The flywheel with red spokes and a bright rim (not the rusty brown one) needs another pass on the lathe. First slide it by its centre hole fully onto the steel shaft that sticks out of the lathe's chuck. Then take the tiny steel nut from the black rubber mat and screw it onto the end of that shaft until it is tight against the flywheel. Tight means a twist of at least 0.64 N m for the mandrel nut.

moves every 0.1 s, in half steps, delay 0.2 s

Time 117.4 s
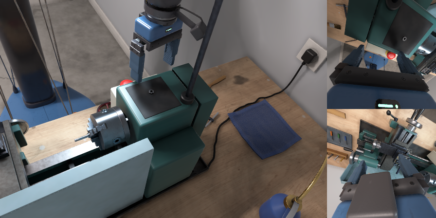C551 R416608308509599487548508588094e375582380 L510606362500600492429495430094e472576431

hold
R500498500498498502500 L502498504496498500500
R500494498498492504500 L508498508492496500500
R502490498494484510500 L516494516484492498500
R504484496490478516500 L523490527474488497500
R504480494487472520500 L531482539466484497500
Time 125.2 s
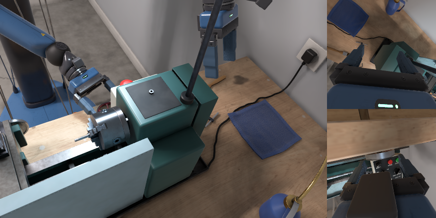C551 R485666375574532441562501578094e376604428 L550600363527589464442485420094e483576439

hold
R500500498500502500500
hold
hold
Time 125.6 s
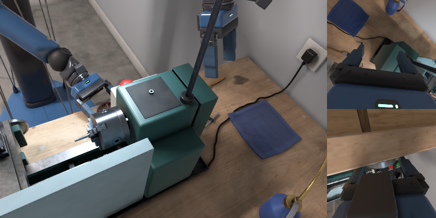C551 R485668375574532441562500578094e379603427 L549599363527589464442485420094e483576439

R500500500500500500496
hold
hold
R500500500500500500496
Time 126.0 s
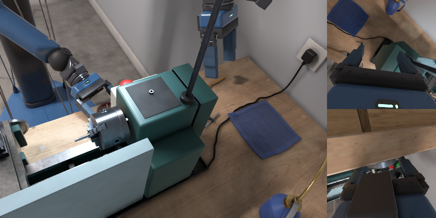C551 R485668375574532441562500578090e379603427 L550600363527589464442485420094e483576439

hold
R500500500500500500496
hold
R500500500500500500496
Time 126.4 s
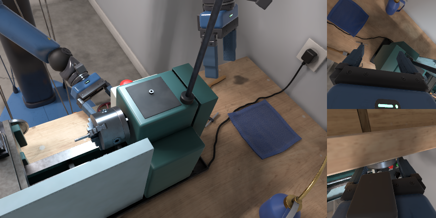C551 R485668375574532441562500578082e379603427 L549600363527589464442485420094e483576439

hold
R500500500500500500496
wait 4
R488496496
R472492489
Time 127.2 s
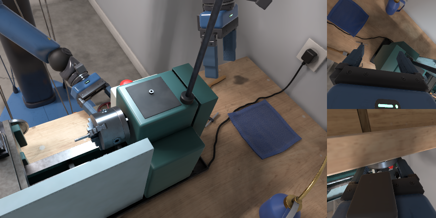C551 R485668375574532441562500578079e379603427 L549600363527589464442485420094e483576439

R451482479500500500500
R435470472
R443450471
R461434471
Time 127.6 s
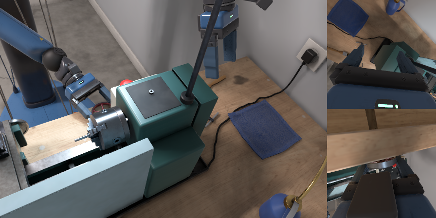C551 R477665371574533441562500578079e365608429 L550600363527589464442485420094e483576439

R475428473
R485424476502504500500
R493418480508508498500
R492430484520516497500
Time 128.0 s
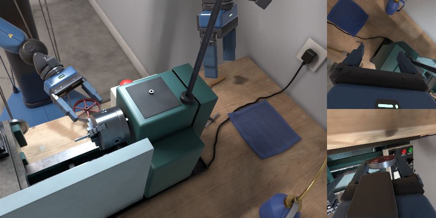C551 R468652365574533441563500578079e355610432 L549599363527589464442485420094e483576439

R488452484532528495500
R485464478538534493500
R481470474538536493500
R481474468538534495500
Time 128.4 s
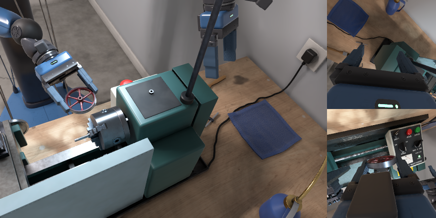C551 R466638361565542437574484565079e356610431 L550600363527589464442485420094e483576439

R479474465538534493500
R477474463536536493500
R475476461536536493500
R477476459536534493500
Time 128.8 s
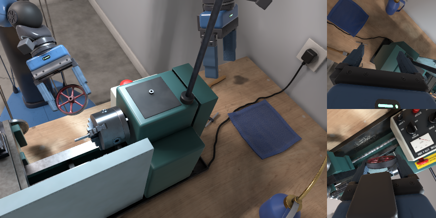C551 R462633354551558436586464536079e362608427 L550600363527589464442485420094e483576439

R477478457536534493500
R479478455536536493500
R481478454536536491500
R485478452538534491500
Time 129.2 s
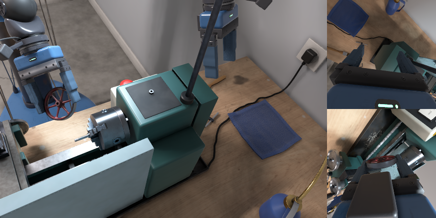C551 R457628345538573443589454500079e370604419 L550600363527589464442485420094e483576439

R489480450538532491500
R497482446538532489500
R501484444538532489500
R509486446538530489500
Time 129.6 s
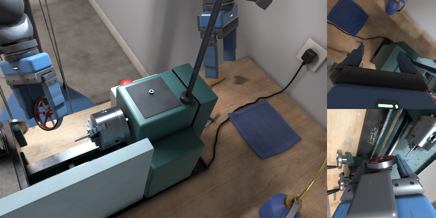C551 R454624334530585457581453464079e379597406 L550600363527589464442485420094e483576439

R519488448540528487500
R527492457538526485500
R533498465536524485500
R533502477532520487500
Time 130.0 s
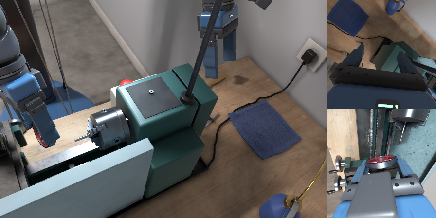C551 R457621321531592478565462434079e386583390 L550600363527589464442485420094e483576439

R530502489526516489500
R522504497516510492500
R514502498508506494500
R506498500504504496500
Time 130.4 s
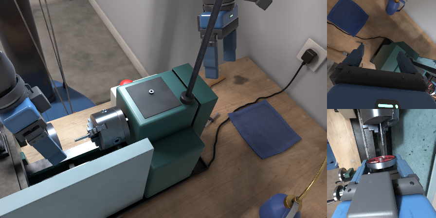C551 R464622317537593494551474418079e390572381 L550600363527589464442485420094e483576439

hold
R500498502
hold
hold
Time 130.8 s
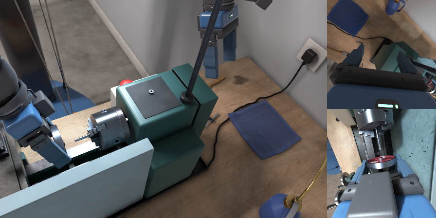C551 R465623317539592496548476416079e390571380 L550600363527589464442485420094e483576439

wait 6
R502498502
R508500502500498500500
R512500504
R514498506
R512498506
